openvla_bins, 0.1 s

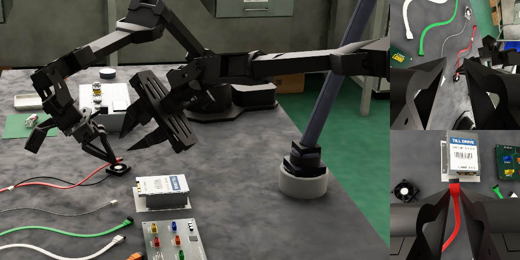R -169 57 1294, 57 77 29, 18 23 -96, 13. L -113 18 1135, -66 55 52, -55 -82 16, 24. Camera 664, 2 -91 -41

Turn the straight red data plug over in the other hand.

126 125 122 126 151 123 32 126 126 135 127 129 128 93
